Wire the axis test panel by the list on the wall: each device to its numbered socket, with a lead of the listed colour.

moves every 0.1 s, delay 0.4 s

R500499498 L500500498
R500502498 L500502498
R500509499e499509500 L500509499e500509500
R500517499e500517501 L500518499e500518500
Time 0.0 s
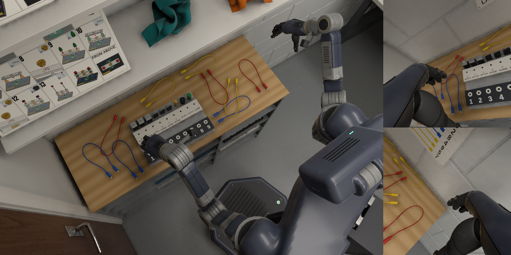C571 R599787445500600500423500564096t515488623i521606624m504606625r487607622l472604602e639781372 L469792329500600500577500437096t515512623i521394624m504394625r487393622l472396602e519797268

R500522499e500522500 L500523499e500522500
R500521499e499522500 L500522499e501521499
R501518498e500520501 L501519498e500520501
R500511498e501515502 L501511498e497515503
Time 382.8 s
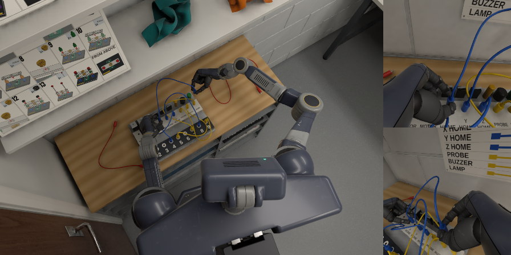C571 R503811401451569447426499567002t516534624i516558626m506545563r489543556l478542551e606767359 L461840376547573550573500431002t515465624i518442626m506455563r490457556l478458551e472816256

L499506500495500498500
L499507500496500498500
L500506499
L500506498
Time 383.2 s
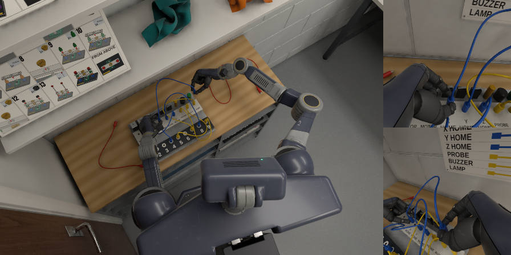C571 R503811401451569447426499567002t516534624i516558626m506545563r489543556l478542551e606767359 L461840376547573550573500431002t515465624i518442626m506455563r490457556l478458551e472816256

L500507497
L500506497
hold
hold
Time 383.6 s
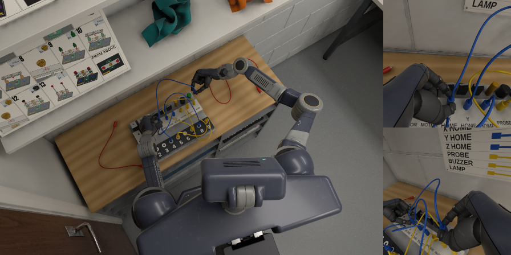C571 R503811401451569447426499567002t516534624i516558626m506545563r489543556l478542551e606767359 L460843376548575546573495431002t515465624i518442626m506455563r490457556l478458551e473816258

R499499499
L500506498t502478492i502524490
L500509498t502477491i502525489
L500511497t502476491i503525488
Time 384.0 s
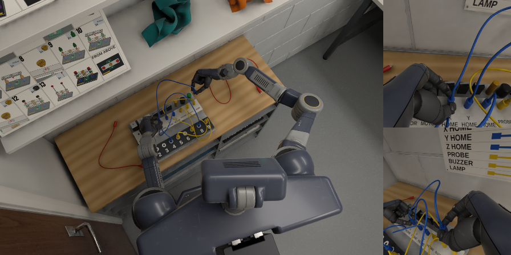C571 R503811401451569447426499567002t516534624i516558626m506545563r489543556l478542551e605767359 L460844375548574546573496431002t515465624i518442626m506455563r490457556l478458551e473816257

L500514496i503526488
L501514496
hold
L501508497
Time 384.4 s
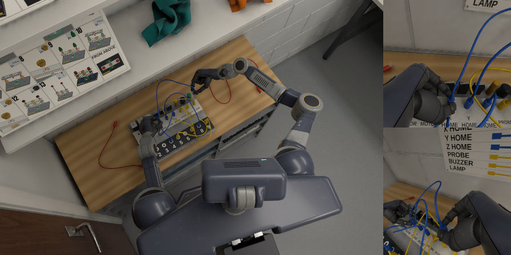C571 R503811400451569447426499567002t516534624i516558626m506545563r489543556l478542551e605767359 L460844376548574547573496431002t516465624i517443626m506455563r490457556l478458551e473816257

L501504498
L501503499
L501503499
Lt502474490i503526488
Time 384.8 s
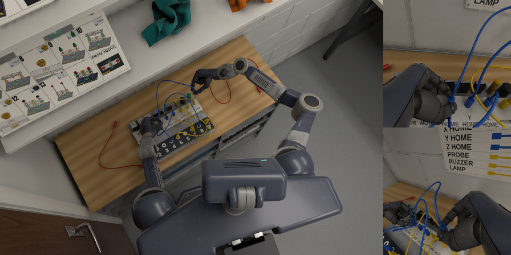C571 R503811400451569447426499567002t516534624i516558626m506545563r489543556l478542551e605767359 L460845376548574547573496431002t517466624i518443626m506455563r490457556l478458551e473816257

hold
hold
Lt502477491i503523489m500501501r500500501l500500501
L500504498t501488496i501511495m500501504r500500503l501502504
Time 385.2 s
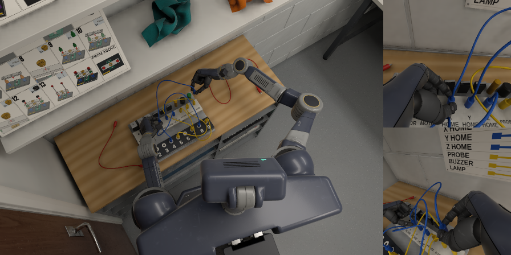C571 R503811400451569447426499567002t516534624i516558626m506545563r489543556l478542551e605767359 L460845376548574546573496431002t516466624i517443626m506455563r490457556l478458551e473816257

Lt500501500i499497499m500501508r500501505l501502506
Lt499506500i497491500m500502508r500502505l501502507
Lt499507500i498491500m500500504r500501504
Lt499506500i498493500m500500502l500501503
Lt500502500i500498500m500500502r500500502
Lm500500502r500500502
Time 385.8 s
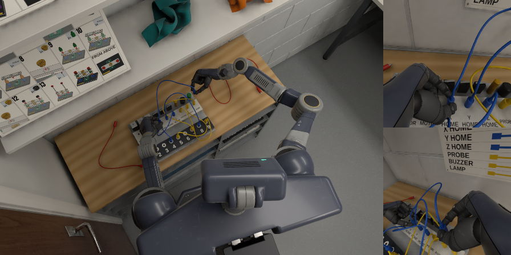C571 R503811401451569447426499567002t516534624i516558626m506545563r489543556l478542551e605767359 L461846376548574546573495431003t516467624i516441625m506456569r490458560l479460555e473816258

Re498506498 Lm500500502
Re496516494 Lr500500502
Re494523492 Lr500501501
Re492525491 Lr500501501
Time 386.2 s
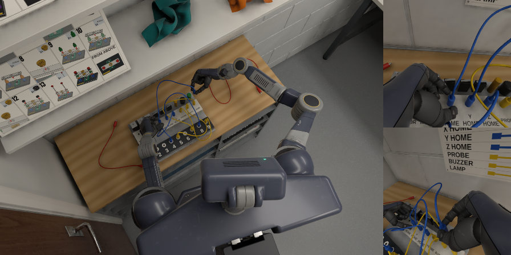C571 R503811401451569447426499567002t516534624i516558626m506545563r489543556l478542551e606767359 L461846376548575546572495431012t515472624i515434625m506457573r490458563l478461559e473816257

Re490525491 Lr500501501
Re488523491
Re486523491
Re484522491
